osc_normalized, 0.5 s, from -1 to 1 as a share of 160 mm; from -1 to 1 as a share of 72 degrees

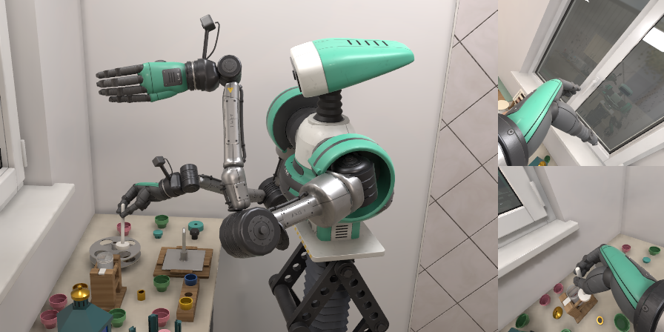R 514 -235 277, 72 27 -64, 35 -94 1, 3, tips 15 36 124, 23 53 125, 6 56 125, -10 43 56, -22 42 51. L 500 121 765, 71 -66 -23, -70 -71 -11, 96, tips 15 12 123, 21 -106 124, 4 -106 125, -13 -107 122, -28 -104 102. Base. Camera 511 1447 1108, -19 -90 -38, -98 20 3

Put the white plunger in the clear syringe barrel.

[0.267, 0.098, -0.040, -0.051, 0.043, 0.000, 1.00, 0.000, 0.000, 0.000, 0.000, 0.000, 0.000, 0.000, 0.000, 0.000, 0.000, 0.000, 0.000, 0.000, 0.000, 0.000, 0.000, 0.000, 0.000, 0.000, 0.000, 0.000, -1.00, 0.000, 0.000, 0.000, 0.000, 0.000, 0.000, 0.000, 0.000, 0.000, 0.000, 0.000, 0.000, 0.000, 0.000, 0.000, 0.000, 0.000, 0.000]
